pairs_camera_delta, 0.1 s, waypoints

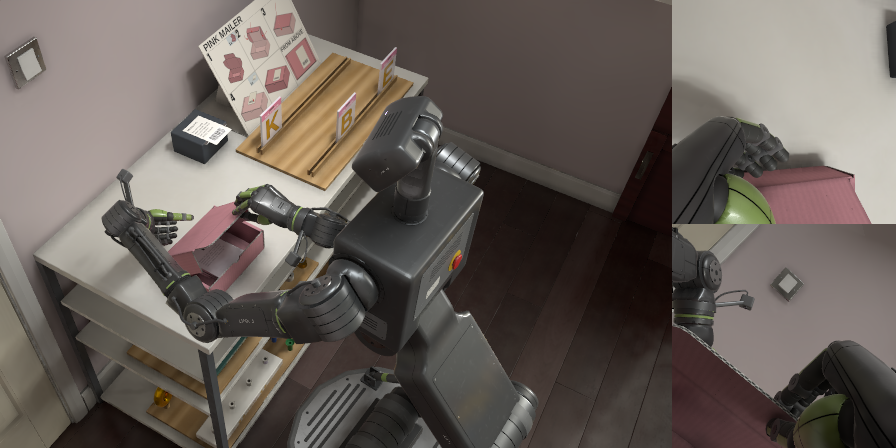R -222 -28 1700, -72 10 69, -55 -69 -47, 0, tips 15 39 124, 21 52 126, 4 51 125, -12 49 122, -27 49 109. L -379 -7 1787, 77 -2 64, 63 -21 -75, 67, tips 15 -6 124, 21 -88 125, 4 -88 125, -13 -88 122, -28 -90 109. Base. Camera 2221, 4 -66 -75

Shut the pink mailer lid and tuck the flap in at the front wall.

R: position x=+0 y=-2 z=+3 rotation rx=+6.5 ry=-7.9 rz=+8.0 thumb thumb_x=+1 thumb_y=+22 thumb_z=-10 index index_x=-1 index_y=-15 index_z=-6 middle middle_x=+0 middle_y=-3 middle_z=-2 ring ring_x=+1 ring_y=-6 ring_z=-3 little little_x=+0 little_y=+1 little_z=+0 | L: position x=+25 y=-11 z=+30 rotation rx=-0.9 ry=+1.3 rz=+0.2 grip=+2 thumb thumb_x=+0 thumb_y=+1 thumb_z=+0 index index_x=+0 index_y=-1 index_z=+0 middle middle_x=+0 middle_y=-2 middle_z=+0 ring ring_x=+0 ring_y=-2 ring_z=+0 little little_x=+1 little_y=+0 little_z=+0 | base forward=+1 left=+1 turn_left=+0.0
